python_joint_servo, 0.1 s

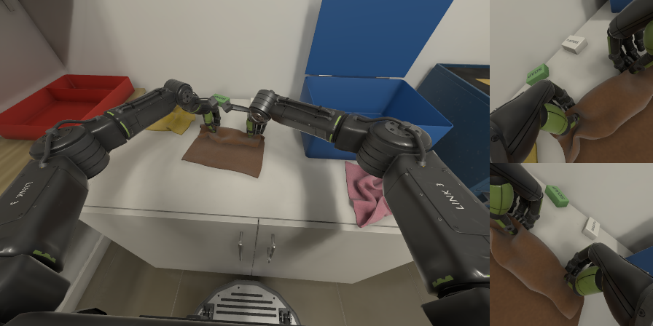R joints 85 9 -93 64 56 -60 65, 647 10 22, 1 9 -100, 100 2 1, 1, tips 18 44 122, 23 59 126, 4 60 126, -13 54 122, -27 55 109. L joints 80 27 -82 56 80 -51 11, 679 154 20, -5 -9 -99, -94 35 1, 8, tips 17 -39 123, 19 -61 125, 4 -62 125, -13 -57 122, -28 -57 109. Torso joints 297. Base. Head 3 49. Camera 100 4 483, 66 3 -75, 5 -100 0
right.servo_j([1.475, 0.166, -1.615, 1.112, 0.972, -1.049, 1.133])
right.gripper.move(0.001)
right.move_thumb(0.018, 0.044, 0.122)
right.move_index(0.023, 0.059, 0.126)
right.move_middle(0.004, 0.060, 0.126)
right.move_ring(-0.013, 0.054, 0.122)
right.move_little(-0.027, 0.055, 0.109)
left.servo_j([1.400, 0.468, -1.429, 0.977, 1.401, -0.898, 0.184])
left.gripper.move(0.008)
left.move_thumb(0.017, -0.039, 0.123)
left.move_index(0.019, -0.061, 0.125)
left.move_middle(0.004, -0.062, 0.125)
left.move_ring(-0.013, -0.057, 0.122)
left.move_little(-0.028, -0.057, 0.109)
torso.move(0.297)
base.move(0.000, 0.000, 0.000)
head.move(0.049, 0.850)

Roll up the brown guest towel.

right.servo_j([1.477, 0.160, -1.622, 1.108, 0.945, -1.040, 1.144])
right.gripper.move(0.000)
right.move_thumb(0.019, 0.070, 0.108)
right.move_index(0.020, 0.041, 0.118)
right.move_middle(0.005, 0.048, 0.121)
right.move_ring(-0.013, 0.053, 0.122)
left.servo_j([1.395, 0.485, -1.429, 1.004, 1.373, -0.861, 0.200])
left.gripper.move(0.000)
left.move_thumb(0.019, -0.067, 0.108)
left.move_index(0.020, -0.041, 0.117)
left.move_middle(0.004, -0.052, 0.121)
left.move_ring(-0.013, -0.056, 0.121)
left.move_little(-0.027, -0.057, 0.110)
head.move(0.048, 0.850)
